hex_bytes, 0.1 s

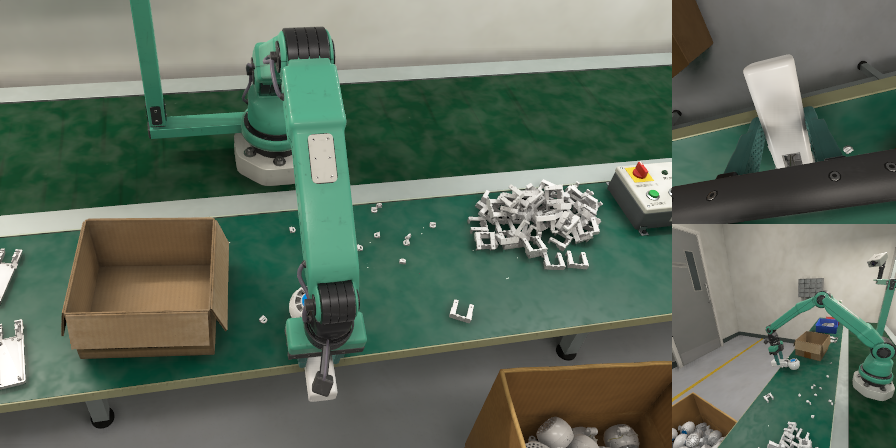R 42 922 580, -4 97 23, -99 -1 -17, 42. Camera 952, 5 73 69, 100 -7 0

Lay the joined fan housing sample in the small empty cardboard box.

8027FE7E0800800800B5B
